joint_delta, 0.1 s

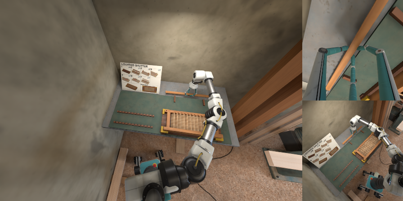R joints 83 53 -72 41 -102 90 6, 655 -546 35, 0 0 -100, -94 33 0, 30, tips 0 -22 200, 17 12 200, -17 12 200. Torso joints 289. Base. Camera 120 -26 998, 49 -10 -86, -21 -98 -1

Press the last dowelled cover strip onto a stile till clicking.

R544508500517492547507486t500519494i492487496m509488496 B500500500
